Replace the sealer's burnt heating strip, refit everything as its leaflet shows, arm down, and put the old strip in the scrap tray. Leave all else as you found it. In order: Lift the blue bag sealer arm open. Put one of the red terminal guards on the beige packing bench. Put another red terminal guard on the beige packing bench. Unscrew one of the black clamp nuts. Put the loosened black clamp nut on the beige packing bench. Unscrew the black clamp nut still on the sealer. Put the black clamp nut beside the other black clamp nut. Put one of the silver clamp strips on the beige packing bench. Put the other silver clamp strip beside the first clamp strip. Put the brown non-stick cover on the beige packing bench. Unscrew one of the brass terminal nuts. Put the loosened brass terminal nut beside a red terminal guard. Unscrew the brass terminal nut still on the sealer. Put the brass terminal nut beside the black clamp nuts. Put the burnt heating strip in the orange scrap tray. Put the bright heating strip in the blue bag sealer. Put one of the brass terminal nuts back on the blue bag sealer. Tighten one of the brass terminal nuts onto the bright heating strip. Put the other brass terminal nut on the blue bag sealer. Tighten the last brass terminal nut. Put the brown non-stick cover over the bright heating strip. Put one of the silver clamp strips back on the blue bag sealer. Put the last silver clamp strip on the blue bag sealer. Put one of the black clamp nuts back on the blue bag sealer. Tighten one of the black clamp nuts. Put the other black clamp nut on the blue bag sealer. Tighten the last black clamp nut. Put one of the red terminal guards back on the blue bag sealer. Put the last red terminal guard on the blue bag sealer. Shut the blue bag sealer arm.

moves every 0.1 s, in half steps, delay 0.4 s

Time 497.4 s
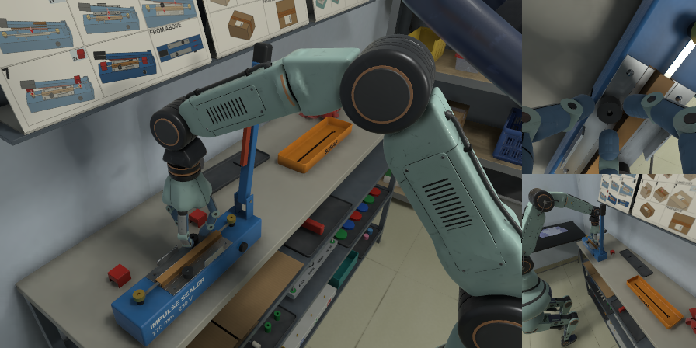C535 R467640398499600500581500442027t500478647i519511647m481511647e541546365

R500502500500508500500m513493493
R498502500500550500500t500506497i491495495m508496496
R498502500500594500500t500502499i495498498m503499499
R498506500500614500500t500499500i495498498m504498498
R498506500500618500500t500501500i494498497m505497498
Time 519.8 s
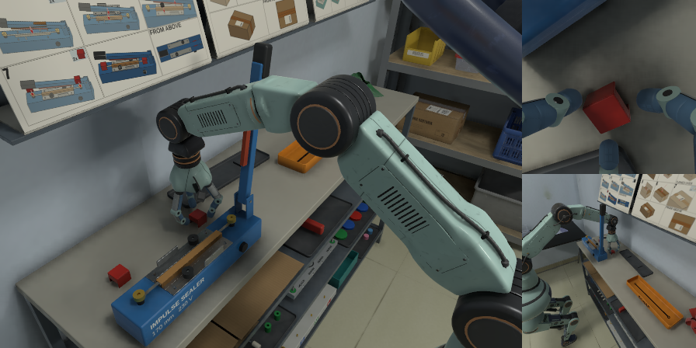C535 R463655433504600505401503511052t500466646i530517646m470517647e529566383

Rt500505500i496497500m506497500
Rt500511500i490494500m511494500
Rt500511500m511494500
Rt500510500i490495500m506496500
Rt500499500i496498500m500499499
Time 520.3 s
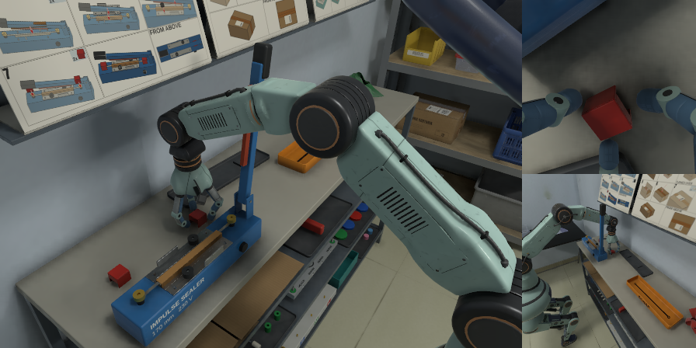C535 R463657433504600505401503511052t500466646i530517646m471517647e528566383

Ri496498500
Rt500507497i494496497m511493495
Rt500516494i487492493m519489492
R500498500t500519493i484491491m522488490
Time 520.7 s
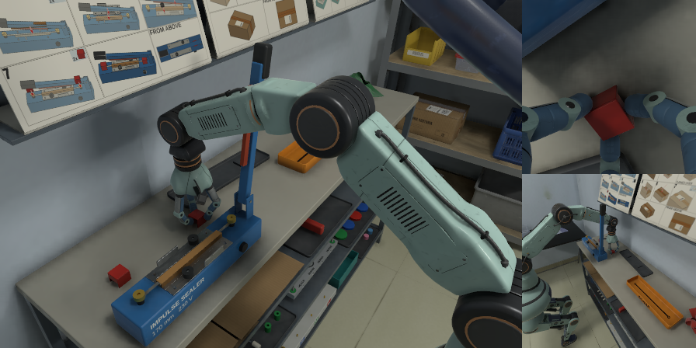C535 R463656433504600505401503511032t500476647i520512647m478514648e528566383

R500488500t500514494i488493493m516489492
R500476500
R500468500t500513495
R500466500m515487492
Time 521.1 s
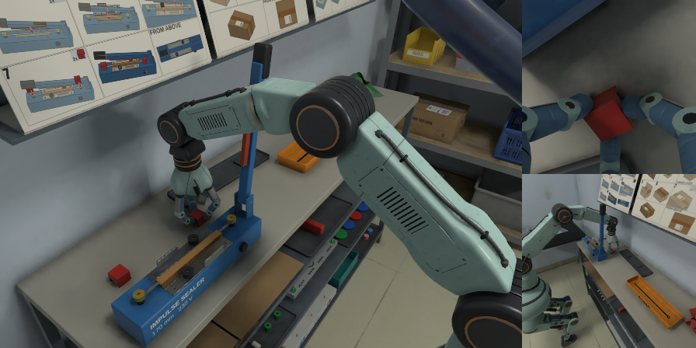C535 R463657433504600505401503511029t500476646i518510646m480513646e528566383

R500476500
hold
hold
hold
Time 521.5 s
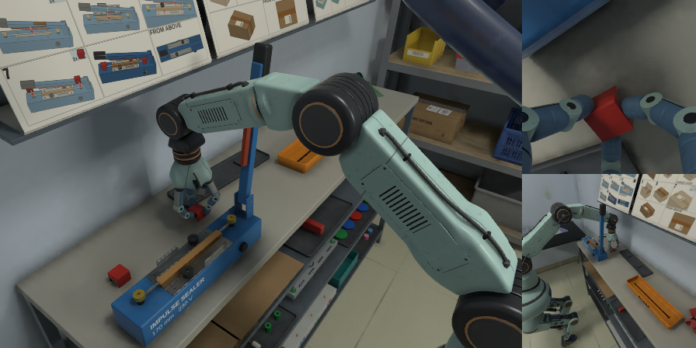C535 R463651433503600505401503511029t500477646i518510645m481514646e529565382

R507486491497502506500
R518470480497504508500
R530454467505506494500
R533448455512508481500t500515494i487493494m516486492
R538446448517508474500
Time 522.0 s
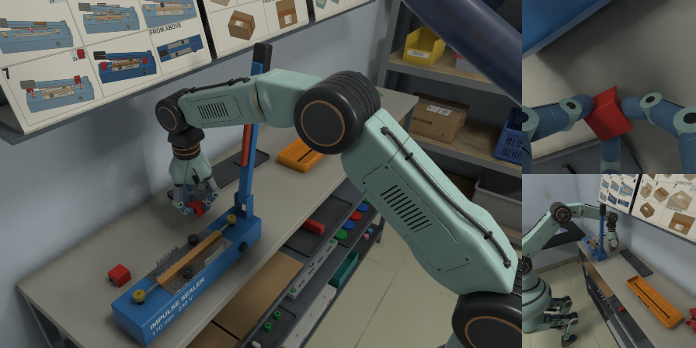C535 R463649433504600505401503511029t500476647i518510645m480513647e530564382

R546448447517506474500t500517493i485492493m518485490
R557464452505502490500t500518492i483490491m520484488
R563482458493496507500t500519491m521483487
R555498474486490519500i483490490
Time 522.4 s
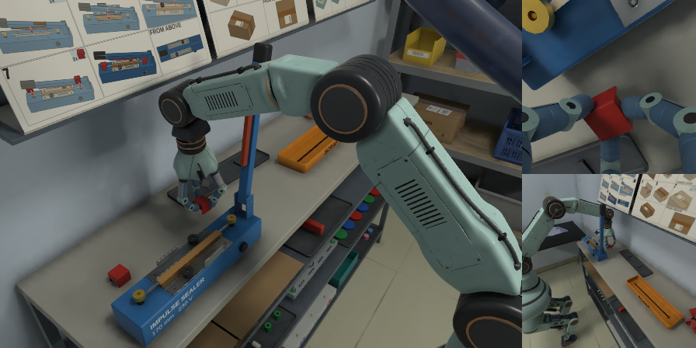C535 R469640426507599508401505515029t500477647i518510645m480513647e535555376

R542506486484490520500
R521506494489496513500
Rt500516493i486492493m518484489
R500500500t500514494i490493495m515486491
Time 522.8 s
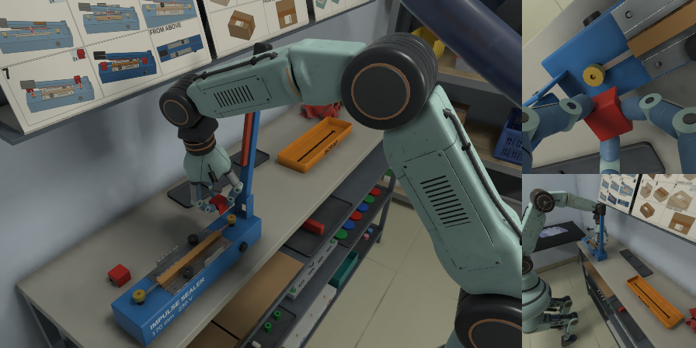C535 R481633416513598512402511516028t500477647i517510645m480513647e544545368

hold
R500502500m515486492
R500512498500496500500
R500524498
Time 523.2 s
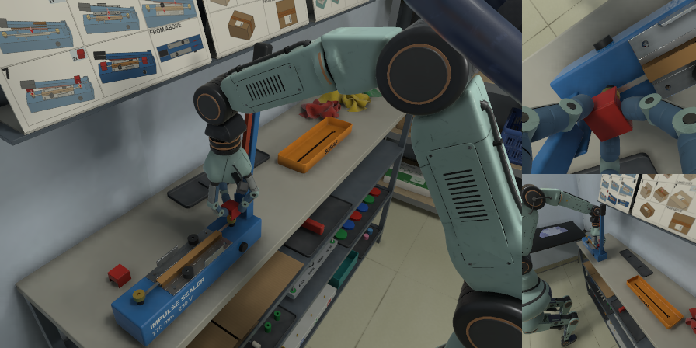C535 R486634413503600505401502512028t500477646i517510645m480512647e552540366

R500532500500498500500
R500532500
R500518500
Rt500516493i488492494m517484490
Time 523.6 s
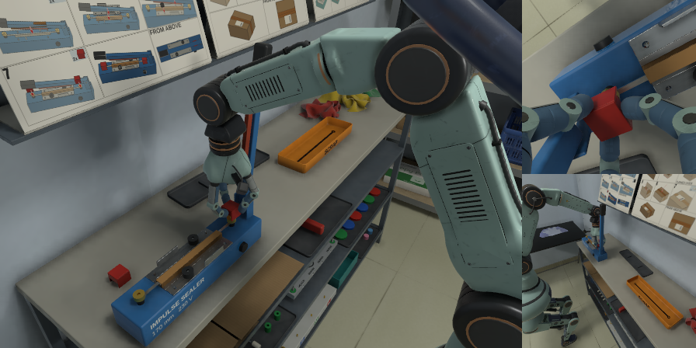C535 R486635413503600505401502511029t500477647i517510645m480512647e551540366

Rt500514494i490493495m515486491
R500500500
R500502500t499517493i486491493m518484489
R500508500t499525487i477486485m528479480
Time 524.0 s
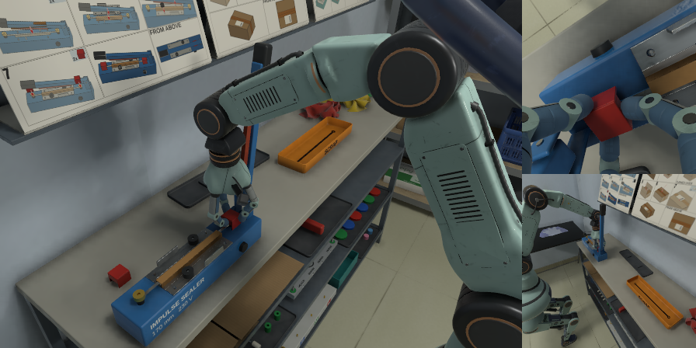C535 R486641413503600505400503510029t500477647i517510645m479512647e550542367

R500514500t499528485i474484482m531477477
R498518498t499530483i472483479m533476474
R498524498t499533480i469481476m536475470
Rt499535477i467480472m540473465
Rt500536477i464479468m542475463
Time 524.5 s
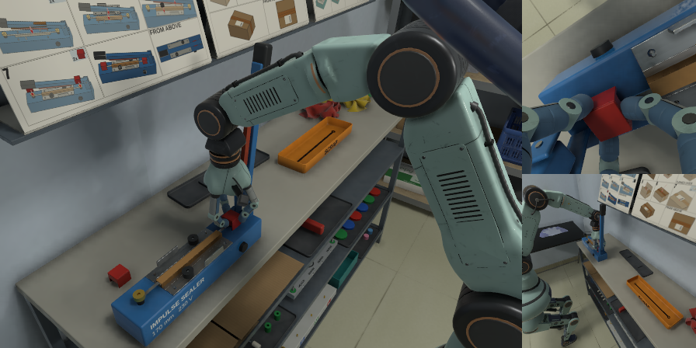C535 R486641413503600505400502510028t500477646i517509645m480512647e550542367

hold
hold
R498514498
R498508498
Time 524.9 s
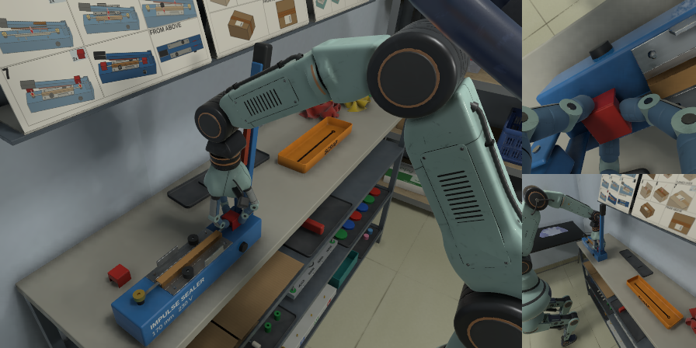C535 R486642413503600506400502510026t500478646i515509644m480512646e549542367

R498502500
R498496500
hold
R498496498
hold
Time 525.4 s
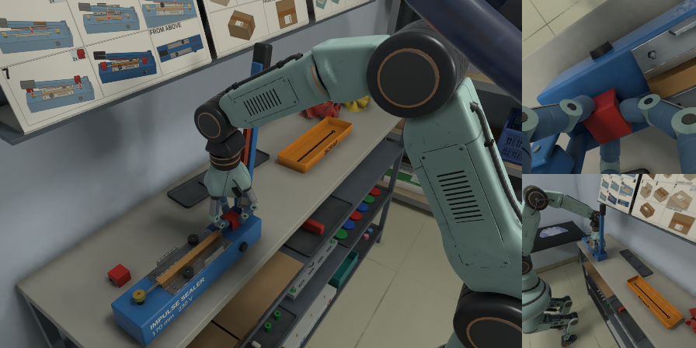C535 R486642413503600506401502510026t500478645i515509644m480512646e549542367

hold
Rt500519491i479488487m525485486
Rt500501500i499500500m501500500
Rt500498500i502501500m499501500
Rt500496500i503502500m497502500
Rt500493499i508504500m494503499
Rt500492500i510505501m494503499
Rt500495501m495502500
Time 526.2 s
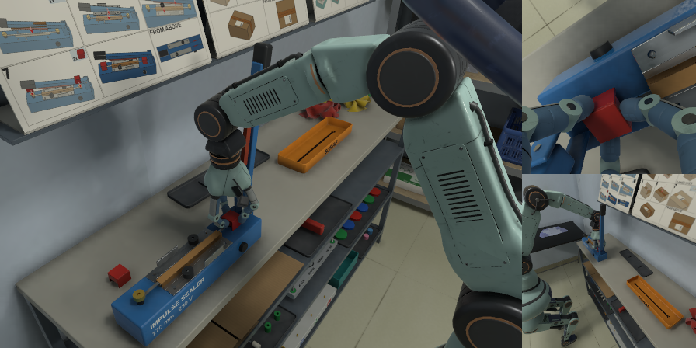C535 R486642413503600505401502510028t500477646i516510645m480513647e550542367

Ri505503501m498500500
hold
Ri501501501
hold
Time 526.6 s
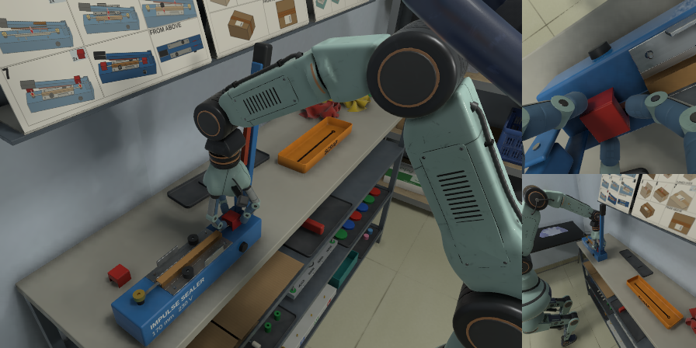C535 R486641413503600505400502510041t500470646i522513645m474516646e550542367

hold
R500480500t500498500i502501500m498501500
R496460500i503501500
R475458489i502501500
R448468476500500502500
R425486466
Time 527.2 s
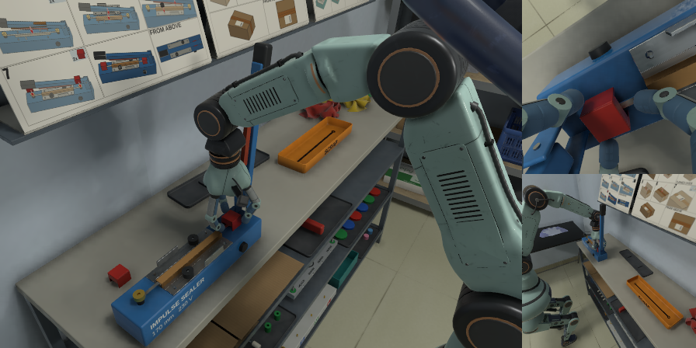C535 R486641413503600505400502510048t500468647i527516646m472516646e550542367

R414502459500498502500
R408512456498498504500
R406516456498500504500
R406516458500500504500
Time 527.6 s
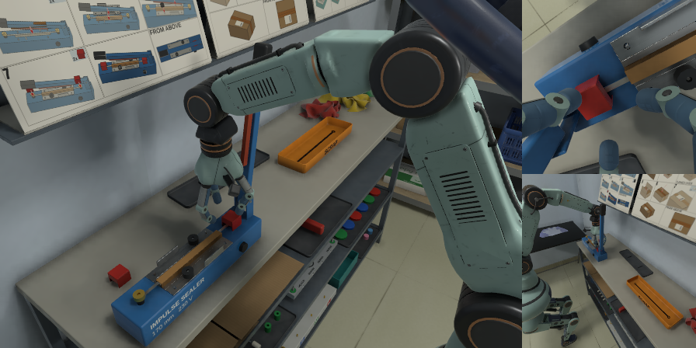C535 R480633410502600505400502510052t500466647i529517646m470517646e549542366

R406516456499500506500
R408518456
R410522458498500504500
R416536461496500502500
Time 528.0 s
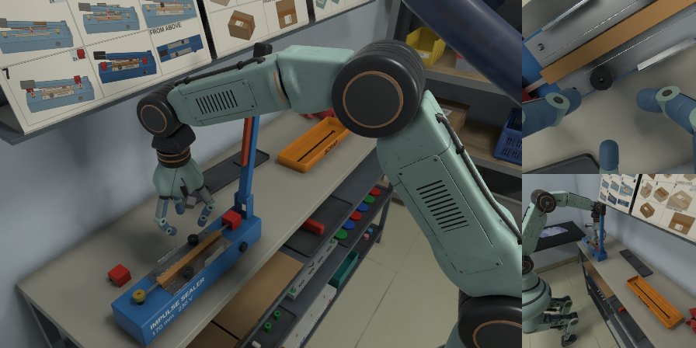C535 R461635401501600504400500509052t500466647i529517646m470517646e537549366

R427548466
R454552479496500500500
R479544492
R494524499498500500500
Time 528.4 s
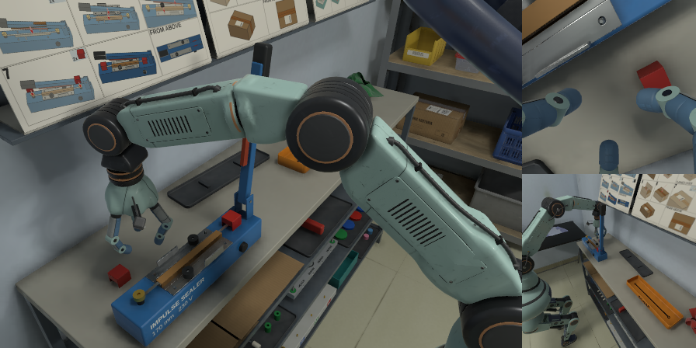C535 R440638392499600503400498509052t500466647i529517646m470517646e523562365

R498508500
hold
hold
R500516500
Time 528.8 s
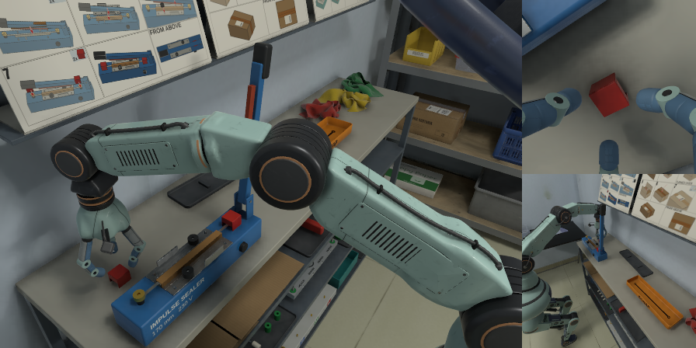C535 R429649387500600501400500509052t500466647i529517646m470517646e513576364

R500534500
R500538500
R502530500
R500516500
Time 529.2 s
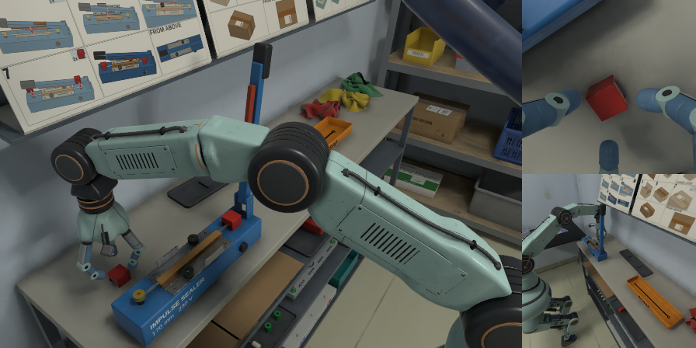C535 R429650386500600500400500509052t500466647i529517646m470517646e512577364

R500506500
hold
hold
Rt500507500i495497500m505497500
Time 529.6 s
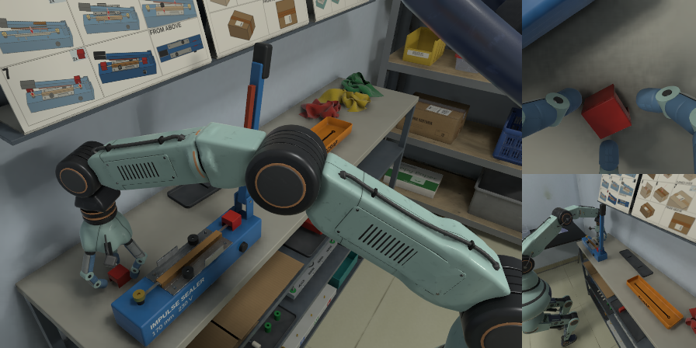C535 R429657386500600500400500509052t500466647i529517646m470517646e512578364

Rt500513500i490494500m510494500
Rt500513500i490494500
Rt500506500i491495500m510494500
Rt500500499i495497500m499500500
Rt500505498i497498499m504497498
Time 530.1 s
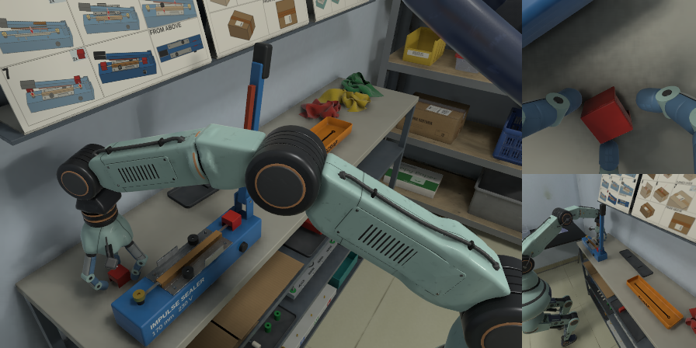C535 R429657386500600500400500509051t500467647i529517647m471517646e511578364

Rt500513495i489494494m512492494
Rt500516494i486492492m518489492
R500498500m517489492
R500488500
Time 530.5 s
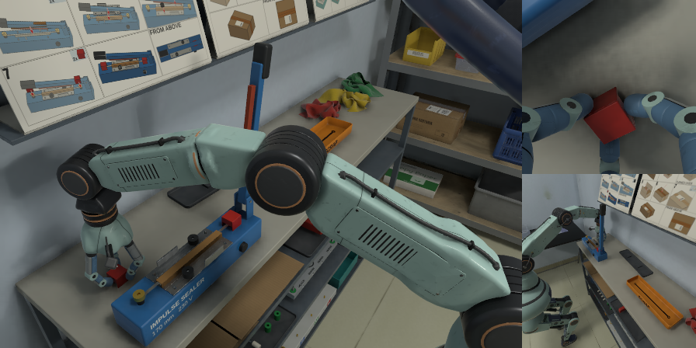C535 R429657386500600500400500509033t500476647i520511647m478514648e511578364

R500476500
R500468500
R500464500
R500476500
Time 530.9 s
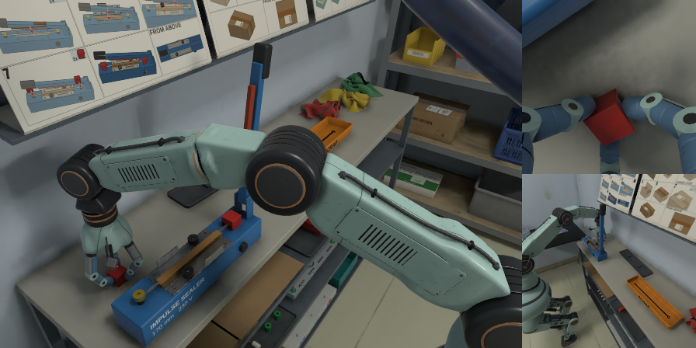C535 R429657386500600500400500509029t500478647i518510646m478514647e511578364

R500492500
hold
hold
R507482493502500502500m516488492
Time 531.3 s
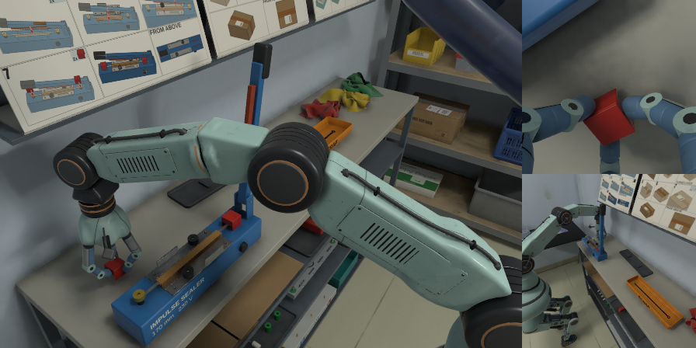C535 R429651387500600500400500509029t500478647i518510646m478514647e512577364

R516464482504500504500
R530452463t500514494i487492493m517487491
R542452448t500513495i488493494m516488492
R549454437500502500500
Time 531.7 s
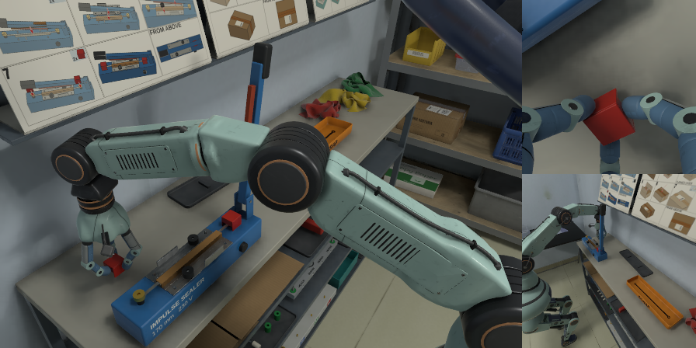C535 R429650386500600500400500509029t500478647i518510646m478514647e512577364

R553456433498502498500t500515494i486492493m518487491
R553462433t500517492i484491491m520485488
R549472439t500518491i482490490m522484487
R537492454498500496500
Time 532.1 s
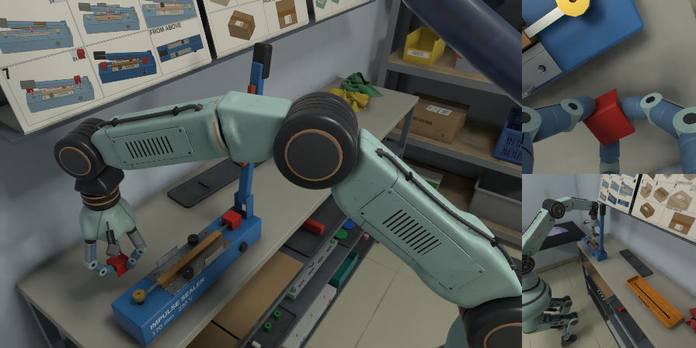C535 R436640377497600502400497509029t500478647i518510646m478513647e520564360

R523508470
R509510487t500515494i485491493m519486490
R504504496498500500500t500513495i489493495m516487492
hold
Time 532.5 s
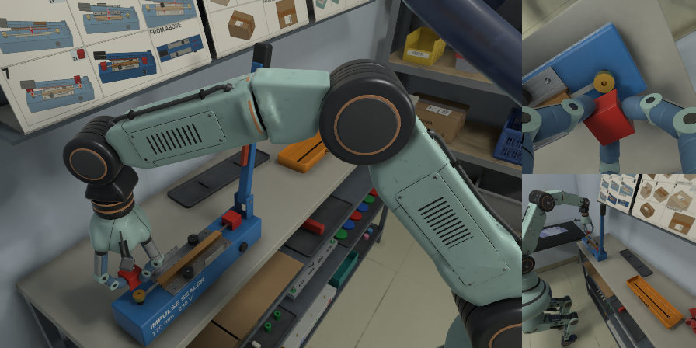C535 R447633363498600501401498510029t500478646i517510645m478513646e531550354

hold
R500508502i488493494
R502518502
R502524502
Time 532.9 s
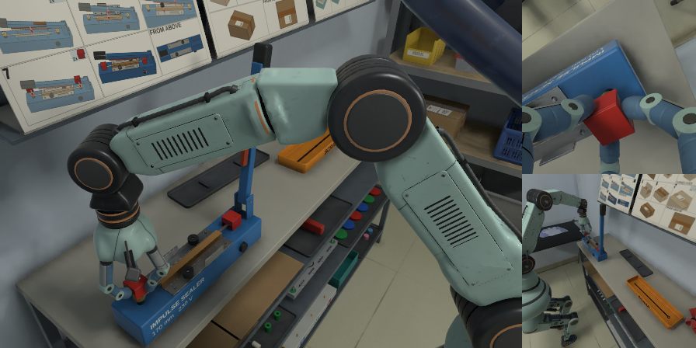C535 R450634361499600501401499510029t500478647i518510646m478513646e533549353

R500524502500498500500
R500524500
R500524500
R500514500
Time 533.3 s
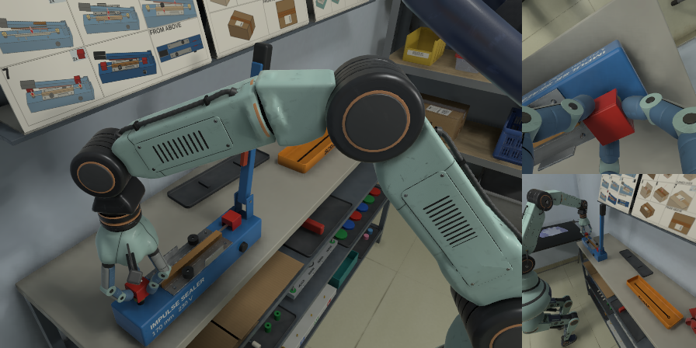C535 R450637361499600500401499510029t500478647i518510646m478513647e533549353

hold
Rt499514494m517486491
Rt499514494i489493494m516487491
R500502500t499516493i485491492m519485489
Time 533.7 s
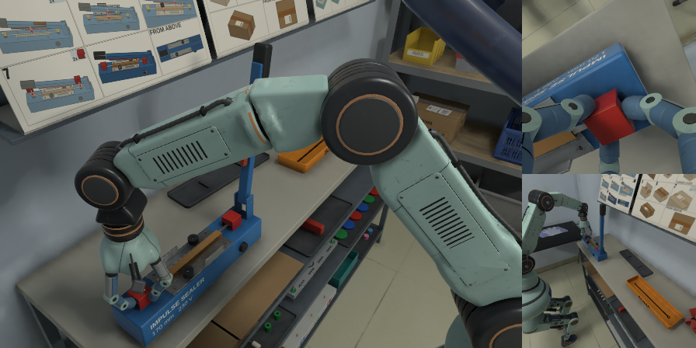C535 R450642361499600500400499509029t500478647i518510646m478513647e532550353

R500508500t499524488i476486485m528480482
R498516498t499527486i473484482m531478479
R498522498t499530483i470482478m534476474
R498526498t499533480i467481474m538475469
Rt500536476i463478467m542476465
hold
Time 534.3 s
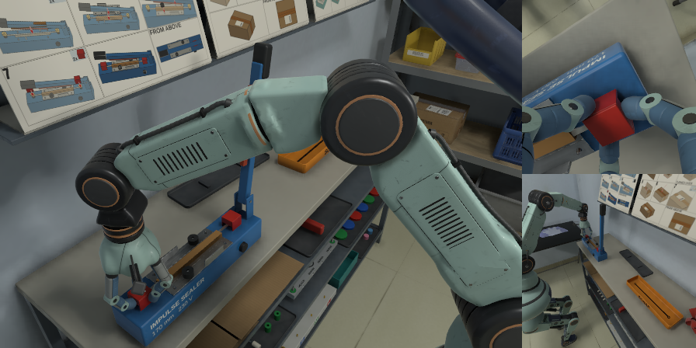C535 R450642361499600500400499509028t500478646i517510645m478513646e531550353

hold
R500516500
R500508500
R500502500
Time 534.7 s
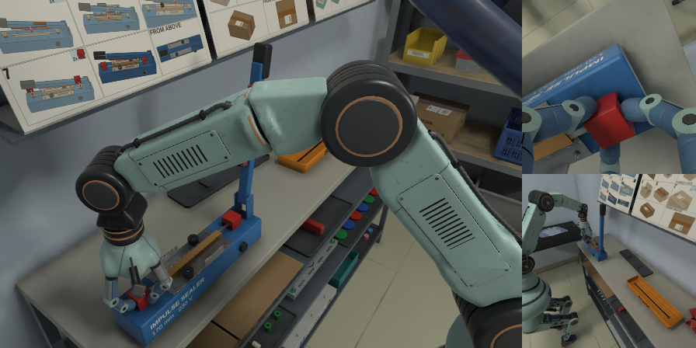C535 R450643361498600501400498509027t500480645i516510644m479514645e531551353

R500496502
R500496502
hold
hold
